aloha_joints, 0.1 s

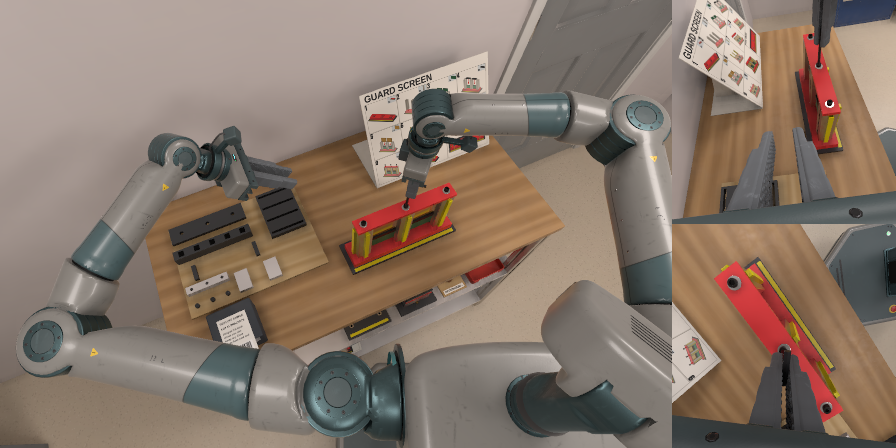R joints 99 8 -90 97 -81 90 19, 538 73 272, 0 0 -100, -94 34 0, 5. L joints 93 84 -80 114 -58 65 -38, 524 360 353, 29 -64 -71, -91 -41 0, 22. Torso joints 791. Base. Camera 24 229 1084, 46 3 -89, 1 -100 -3
[1.629, 1.472, -1.398, 1.995, -1.007, 1.136, -0.672, 0.17, 1.729, 0.140, -1.564, 1.686, -1.412, 1.578, 0.323, 0.04, 0.791, 0.000, 0.000, 0.000]

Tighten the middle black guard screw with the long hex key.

[1.629, 1.471, -1.399, 1.995, -1.008, 1.135, -0.671, 0.17, 1.730, 0.139, -1.566, 1.685, -1.409, 1.579, 0.348, 0.00, 0.791, 0.000, 0.000, 0.000]
